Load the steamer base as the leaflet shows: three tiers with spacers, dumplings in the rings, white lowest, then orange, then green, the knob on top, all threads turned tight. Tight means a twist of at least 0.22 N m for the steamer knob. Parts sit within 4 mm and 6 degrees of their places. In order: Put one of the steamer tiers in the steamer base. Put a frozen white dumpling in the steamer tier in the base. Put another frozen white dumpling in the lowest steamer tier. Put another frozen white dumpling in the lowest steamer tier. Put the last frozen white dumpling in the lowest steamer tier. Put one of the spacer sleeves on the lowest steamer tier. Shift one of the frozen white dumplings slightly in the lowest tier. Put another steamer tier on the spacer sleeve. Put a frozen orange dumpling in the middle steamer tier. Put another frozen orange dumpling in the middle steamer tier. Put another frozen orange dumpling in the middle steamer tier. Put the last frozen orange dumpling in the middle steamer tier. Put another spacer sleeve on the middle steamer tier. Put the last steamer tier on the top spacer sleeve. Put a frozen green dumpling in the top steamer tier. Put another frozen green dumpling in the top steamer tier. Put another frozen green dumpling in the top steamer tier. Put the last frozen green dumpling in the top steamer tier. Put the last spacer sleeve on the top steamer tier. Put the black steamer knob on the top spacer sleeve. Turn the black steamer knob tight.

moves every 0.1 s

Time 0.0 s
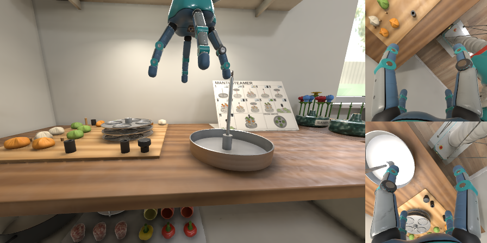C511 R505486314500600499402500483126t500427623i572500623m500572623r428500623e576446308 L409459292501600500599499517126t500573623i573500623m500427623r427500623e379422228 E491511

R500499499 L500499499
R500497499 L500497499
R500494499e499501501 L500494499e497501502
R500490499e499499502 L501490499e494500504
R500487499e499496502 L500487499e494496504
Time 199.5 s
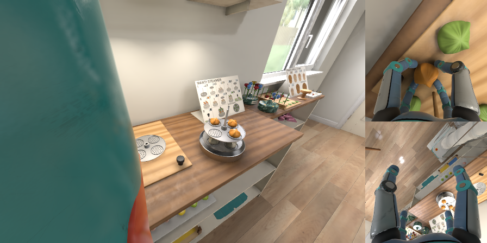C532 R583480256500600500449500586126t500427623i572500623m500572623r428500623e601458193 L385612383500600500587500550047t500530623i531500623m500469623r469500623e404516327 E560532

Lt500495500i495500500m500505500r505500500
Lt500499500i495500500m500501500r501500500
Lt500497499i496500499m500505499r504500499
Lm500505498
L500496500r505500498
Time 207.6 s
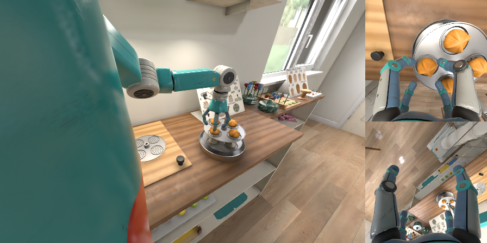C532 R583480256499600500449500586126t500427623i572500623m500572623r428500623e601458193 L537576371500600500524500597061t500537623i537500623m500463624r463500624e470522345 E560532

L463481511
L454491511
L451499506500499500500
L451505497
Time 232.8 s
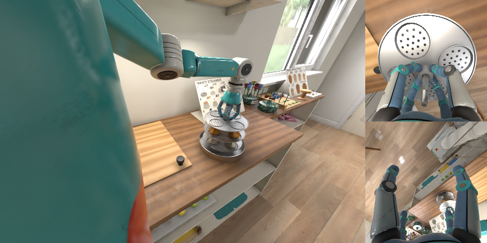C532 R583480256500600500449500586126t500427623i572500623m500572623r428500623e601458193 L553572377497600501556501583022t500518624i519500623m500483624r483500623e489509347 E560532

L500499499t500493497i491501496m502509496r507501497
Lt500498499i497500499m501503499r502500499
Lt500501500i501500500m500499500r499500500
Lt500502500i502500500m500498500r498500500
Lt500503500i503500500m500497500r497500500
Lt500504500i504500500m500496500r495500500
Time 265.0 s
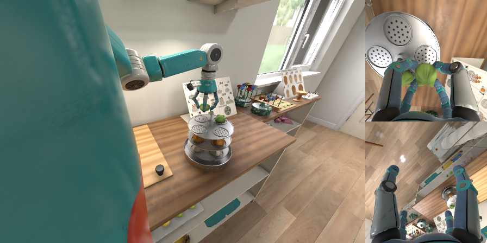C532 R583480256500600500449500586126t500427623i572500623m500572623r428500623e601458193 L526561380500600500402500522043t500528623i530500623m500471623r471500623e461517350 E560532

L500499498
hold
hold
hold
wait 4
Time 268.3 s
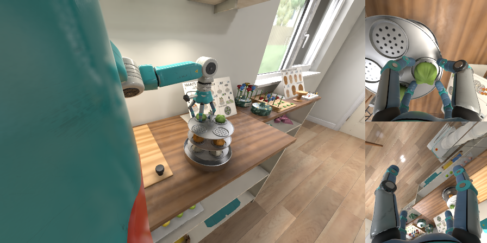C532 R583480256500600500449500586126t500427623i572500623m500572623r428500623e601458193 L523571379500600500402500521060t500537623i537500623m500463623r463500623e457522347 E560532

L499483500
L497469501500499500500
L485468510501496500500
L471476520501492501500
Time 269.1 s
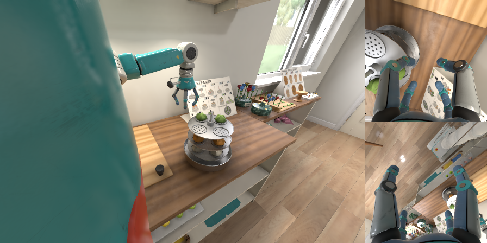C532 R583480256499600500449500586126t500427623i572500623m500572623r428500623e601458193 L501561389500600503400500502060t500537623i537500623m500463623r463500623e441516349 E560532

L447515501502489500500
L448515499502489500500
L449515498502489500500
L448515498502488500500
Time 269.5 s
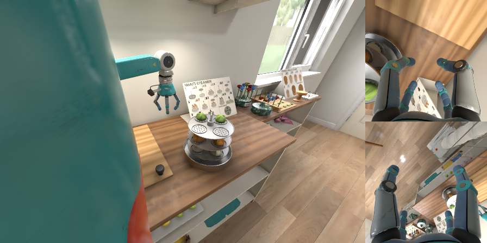C532 R583480256499600500449500586126t500427623i572500623m500572623r428500623e601458193 L479567389499600506401500486060t500537623i537500623m500463623r463500623e423517342 E560532

L448515498502488499500
L448515498502489499500
L448515498502489500500
L449515498502489500500
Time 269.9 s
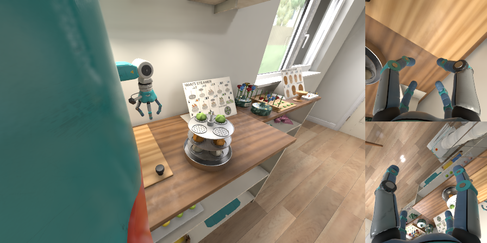C532 R583480256499600500449500586126t500427623i572500623m500572623r428500623e601458193 L456574389499600508405501469060t500537623i537500623m500463623r463500623e408517331 E560532

L448516497502489499500
L448516497501489499500
L448515497501489499500
L449515497502489499500
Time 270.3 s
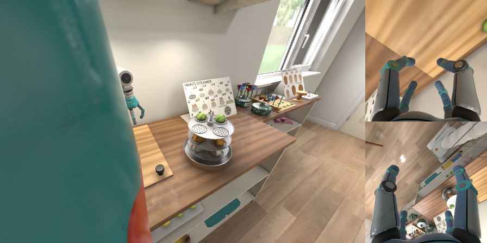C532 R583480256500600500449500586126t500427623i572500623m500572623r428500623e601458194 L434581388499599510412504453060t500537623i537500623m500463623r463500623e398516321 E560532

L448515496502489499500
L449515496502489499500
L449515495502489499500
L449515495502489499500
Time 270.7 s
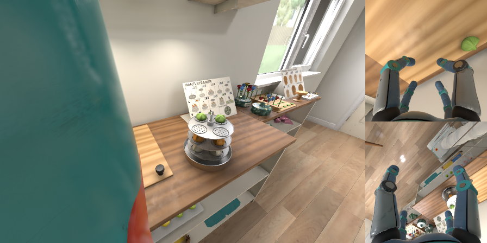C532 R583480256500600500449500586126t500427623i572500623m500572623r428500623e601458193 L411589386499599513421507439060t500537623i537500623m500463623r463500623e393516312 E560532

L449515496502489499500
L450515495502489499500
L452514495502489499500
L454513496502490499500
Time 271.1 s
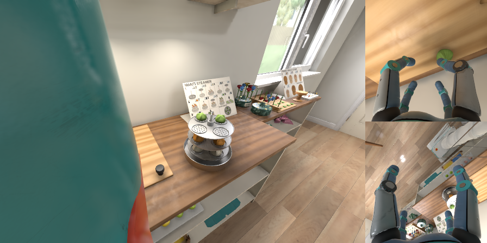C532 R583480256500600500449500586126t500427623i572500623m500572623r428500623e601458193 L390595384498599515432510427060t500537623i537500623m500463623r463500623e392517308 E560532

L464510497502492499500
L475507498501495500500
L487503499501497500500
L495500500
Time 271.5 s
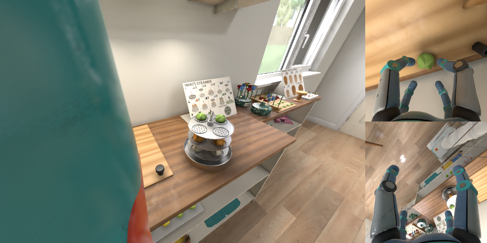C532 R583480256500600500449500586126t500427623i572500623m500572623r428500623e601458193 L378599383498599517439512422060t500537623i537500623m500463623r463500623e392518308 E560532

hold
hold
hold
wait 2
L501500500
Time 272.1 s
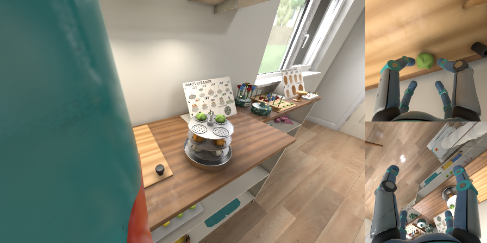C532 R583480256500600500449500586126t500427623i572500623m500572623r428500623e601458193 L378599383498598517439512421060t500537623i537500623m500463623r463500623e392518308 E560532

hold
hold
hold
L500508501500501500500t500502500i501500500m500498500r499500500
L501517503500502500500
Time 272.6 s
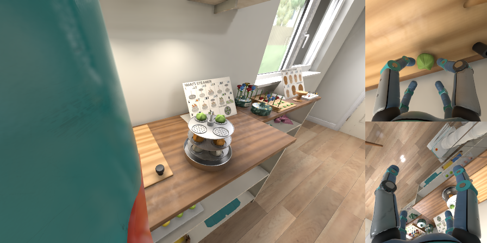C532 R583480256500600500449500586126t500427623i572500623m500572623r428500623e601458194 L378601383498598517439512422061t500537623i537500623m500463623r463500623e393519309 E560532

L501520503
L500519502i501500500
L499517500
L500513499
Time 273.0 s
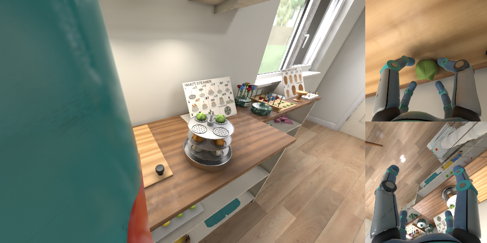C532 R583480256500600500449500586126t500427623i572500623m500572623r428500623e601458193 L378610384498598517438512422063t500538623i538500623m500462623r462500623e399522314 E560532

L500507500
L500502500
hold
hold
Lt500495500i495500500m500505500r505500500
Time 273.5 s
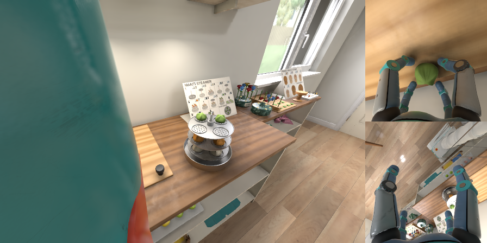C532 R583480256500600500449500586126t500427623i572500623m500572623r428500623e601458194 L378612384498598517438512422063t500539623i538500623m500462623r462500623e400523315 E560532

hold
Lt500495500m500505500r505500500
Lt500495500i495500500m500505500r505500500
Lt500495500i495500500m500505500r505500500
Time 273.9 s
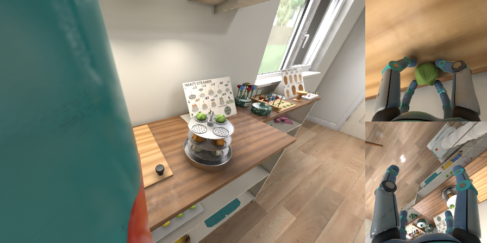C532 R583480256500600500449500586126t500427623i572500623m500572623r428500623e601458193 L378612384498598517438512422053t500533623i533500623m500467623r467500623e400523315 E560532

Lt500495500i495500500m500505500r505500500
Lt500495500i495500500m500505500r505500500
Lt500499500i495500500m500505500r502500500
Lt500497499i497500499m500504499r504500499
hold
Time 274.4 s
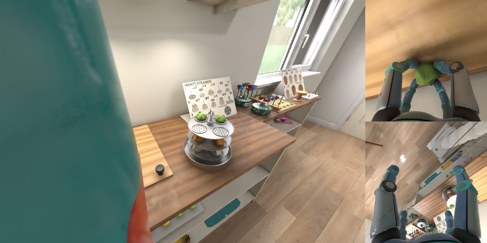C532 R583480256500600500449500586126t500427623i572500623m500572623r428500623e601458193 L378612384498598517438512422045t500529623i529500623m500471624r471500624e400523315 E560532

L499491499
L499475499e486493487
L504465492e478490475
L512465479
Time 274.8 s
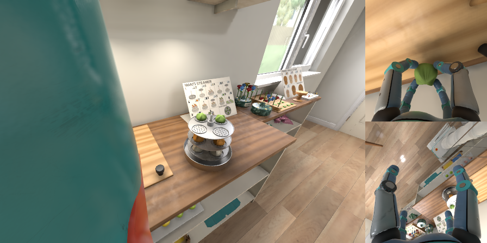C532 R583480256500600500449500586126t500427623i572500623m500572623r428500623e601458193 L380602381498598517438512422044t500529623i530500623m500471623r471500623e395520309 E560532

L523471472500503500500
L536478475499507500500
L545482484498511500500
L550483491498513500500
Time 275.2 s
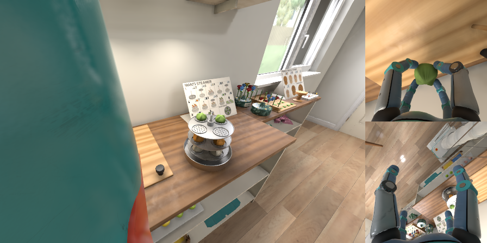C532 R583480256500600500449500586126t500427623i572500623m500572623r428500623e601458194 L396592372499599516429510430044t500528623i529500623m500471623r471500623e387516296 E560532

L550483494499514500500
L551483494499515499500
L550483494499515499500
L550482495499514500500
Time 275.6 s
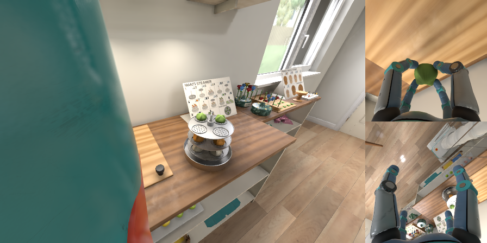C532 R583480256500600500449500586126t500427623i572500623m500572623r428500623e601458194 L418585370502599515416510447044t500528623i529500623m500471623r471500623e387516298 E560532

L551482494499514500500
L551483493499515500500
L550483493499514499500
L550482493499514499500
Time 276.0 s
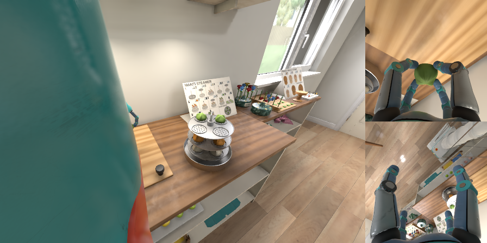C532 R583480256500600500449500586126t500427623i572500623m500572623r428500623e601458193 L440578367505599513406509466044t500528623i529500623m500471623r471500623e390517305 E560532

L550482492499515499500
L549483492500514500500
L550483492500514500500e518502529
L549482492500514499500
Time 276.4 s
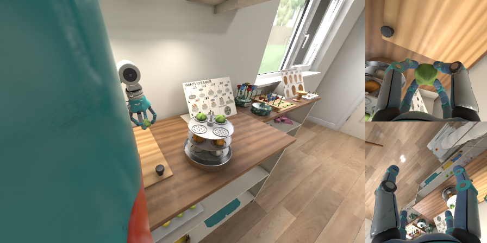C532 R583480256500600500449500586126t500427623i572500623m500572623r428500623e601458193 L462571364508599511401509487044t500528623i529500623m500471623r471500623e397518316 E560532

L549482491500515499500
L550482490500515499500
L550482491500514499500
L549482491500514499500
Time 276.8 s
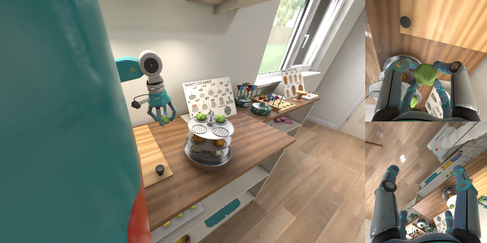C532 R583480256500600500449500586126t500427623i572500623m500572623r428500623e601458193 L484564360511599509401510509044t500528623i529500623m500471623r471500623e409520329 E560532

L549483489500515499500
L548485485500515499500
L547488480501515499500
L544492473501514499500
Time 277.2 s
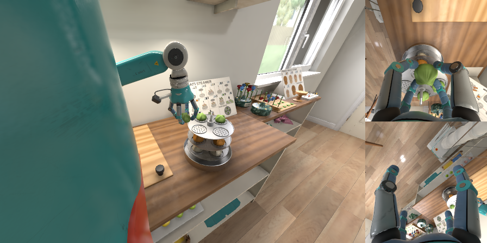C532 R583480256500600500449500586126t500427623i572500623m500572623r428500623e601458193 L505559353514599508405511531043t500528623i529500623m500471623r471500623e426522339 E560532

L543495471500513498500
L545497472500511498500
L547498479500508499500
L550499488
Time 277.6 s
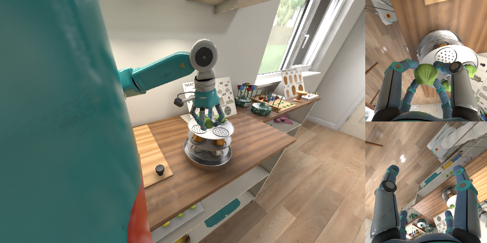C532 R583480256500600500449500586126t500427623i572500623m500572623r428500623e601458193 L525558343516599505411512544043t500528623i529500623m500471623r471500623e445527342 E560532

L548501502500502500500
L542503517
L532503523
L520503522
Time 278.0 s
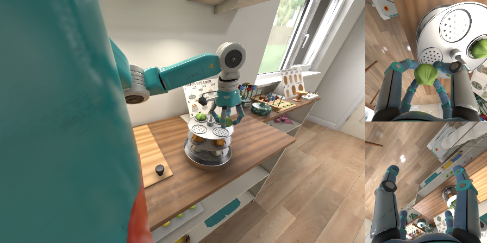C532 R583480256500600500449500586126t500427623i572500623m500572623r428500623e601458193 L542560350515599505411512545043t500528623i529500623m500471623r471500623e462526343 E560532

L510502515501500499500
L504500507
L501499502
L500498500
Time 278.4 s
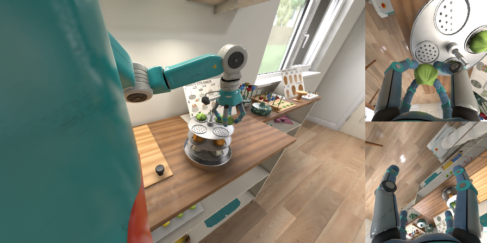C532 R583480256500600500449500586126t500427623i572500623m500572623r428500623e601458193 L544561353516599506411512545043t500528623i529500623m500471623r471500623e465525344 E560532

hold
hold
hold
hold
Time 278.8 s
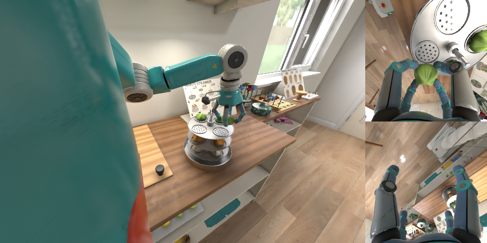C532 R583480256499600500449500586126t500427623i572500623m500572623r428500623e601458193 L544561353516598506411512545043t500528623i529500623m500471623r471500623e465525344 E560532

hold
hold
hold
hold
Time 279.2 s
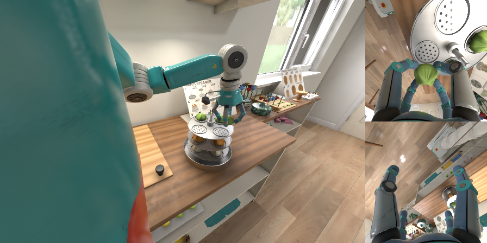C532 R583480256499600500449500586126t500427623i572500623m500572623r428500623e601458193 L544561353516598506411512545043t500528623i529500623m500471623r471500623e465525344 E560532

L498498499
hold
hold
hold
L491510499
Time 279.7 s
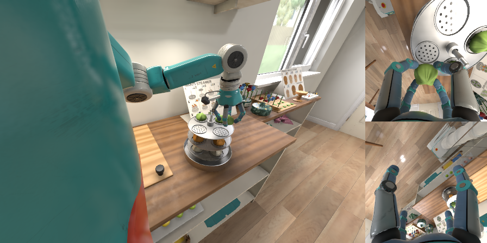C532 R583480256500600500449500586126t500427623i572500623m500572623r428500623e601458193 L544561353516598506411512545043t500528623i529500623m500471623r471500623e465525344 E560532

L485522499500499500500
L487524499
L493518499
L497510499
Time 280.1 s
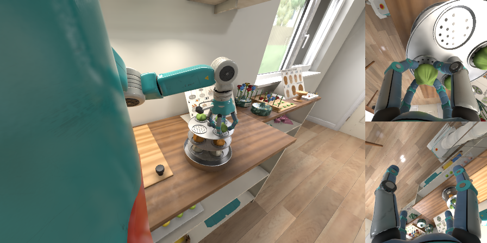C532 R583480256500600500449500586126t500427623i572500623m500572623r428500623e601458193 L539570353516599506411512544043t500528623i529500623m500471623r471500623e459528342 E560532

hold
hold
hold
Lt500499500i499500500m500501500r502500500
Lt500501500i499500500m500501500r501500500
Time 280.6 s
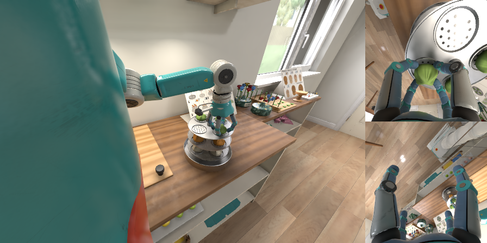C532 R583480256500600500449500586126t500427623i572500623m500572623r428500623e601458193 L539571353516599506411512544044t500528623i529500623m500471623r471500623e459528341 E560532

Lt500502500i502500500m500498500r498500500
Lt500503500i503500500m500497500r497500500
Lt500504500i505500500m500496500r495500500
Lt500507500i507500500m500493500r493500500
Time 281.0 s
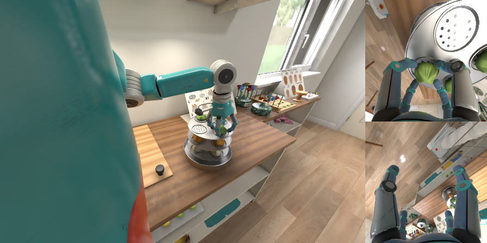C532 R583480256500600500449500586126t500427623i572500623m500572623r428500623e601458193 L539571353516599506411512544050t500532623i532500623m500468623r468500623e459528341 E560532

Li505500500
Li504500500
hold
hold
L500490499
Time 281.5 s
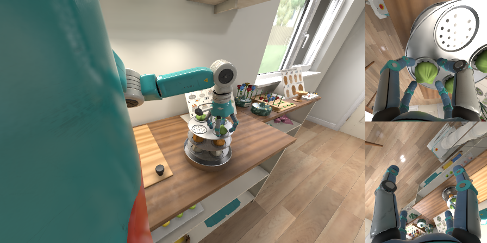C532 R583480256500600500449500586126t500427623i572500623m500572623r428500623e601458193 L539571353516599506411512544060t500537623i537500623m500463623r463500623e459528341 E560532

L500474499
L494468491
L485473475
L472483472499500500500
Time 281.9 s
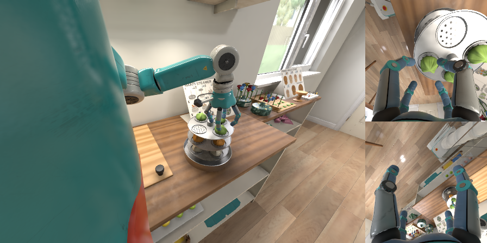C532 R583480256499600500449500586126t500427623i572500623m500572623r428500623e601458193 L536560348516598506411512544060t500537623i537500623m500463623r463500623e458526343 E560532

L458492482
L449497498
L449499511500500501500
L452500521
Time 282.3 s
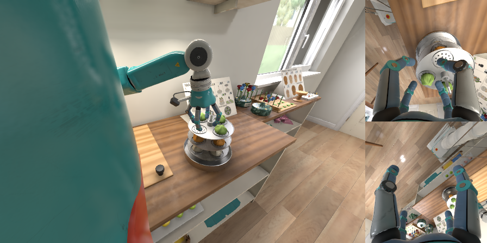C532 R583480256499600500449500586126t500427623i572500623m500572623r428500623e601458193 L517558345516599506411512544060t500537623i537500623m500463623r463500623e439525342 E560532

L455500529500499502500
L457501532501498502500
L455504531501498502500
L453507527501499503500
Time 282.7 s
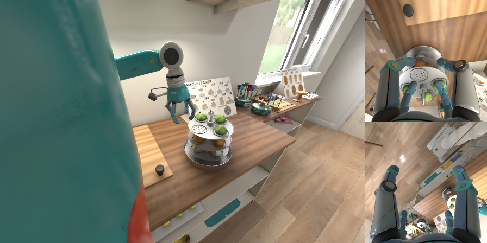C532 R583480256499600500449500586126t500427623i572500623m500572623r428500623e601458193 L497559358514599507410510542060t500537623i537500623m500463623r463500623e420517340 E560532

L452509525501499503500
L452510522501499502500
L451511520501498502500
L450511517
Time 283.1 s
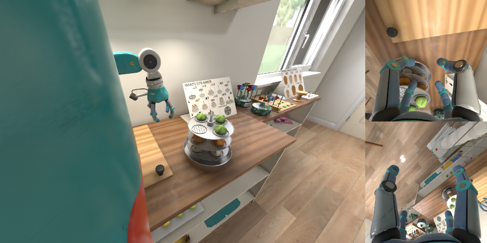C532 R583480256499600500449500586126t500427623i572500623m500572623r428500623e601458193 L476564368510599508409506541060t500537623i537500623m500463623r463500623e405511333 E560532

L449510515501499502500
L448510512501499503500
L448510510501498502500
L447510507501498502500
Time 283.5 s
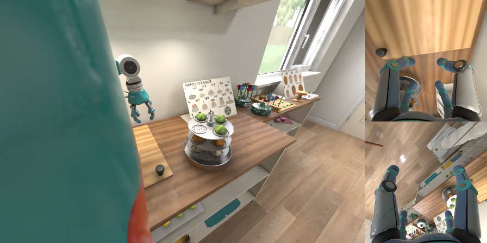C532 R583480256499600500449500586126t500427623i572500623m500572623r428500623e601458193 L454569374507599509408503539060t500537623i537500623m500463623r463500623e394506324 E560532

L447510504
L447510502500499502500
L447510500501498503500
L447510497
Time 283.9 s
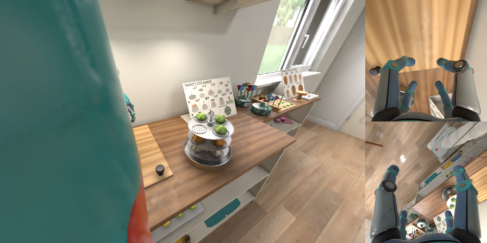C532 R583480256500600500449500586126t500427623i572500623m500572623r428500623e601458193 L431574375504599510407500537060t500537623i537500623m500463623r463500623e386502314 E560532

L446510494501499502500
L447509491501498502500
L448509489501498502500
L449509487501499502500e492503472
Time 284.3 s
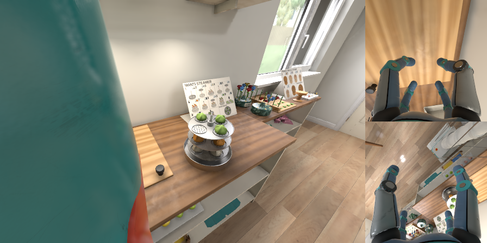C532 R583480256500600500449500586126t500427623i572500623m500572623r428500623e601458193 L408578372501599512406497535060t500537623i537500623m500463623r463500623e380499303 E560532

L449510485501499502500e496512469
L450509482501499502500e500518466
L451509480501498503500e504520466
L452510477e504515470
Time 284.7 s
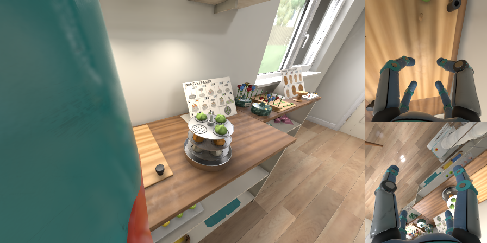C532 R583480256500600500449500586126t500427623i572500623m500572623r428500623e601458194 L386583364498599513406494533060t500537623i537500623m500463623r463500623e380506289 E560532

L453510476501499502500e504512473
L453511476501499502500e503509478
L454513478501498502500e502505486
L455518482501498502500
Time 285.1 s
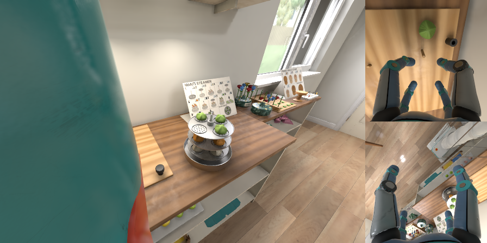C532 R583480256500600500449500586126t500427623i572500623m500572623r428500623e601458194 L365588353495599514405491531060t500537623i537500623m500463623r463500623e381509280 E560532

L458523489501499502500
L466523494501499502500
L475519497
L485512499
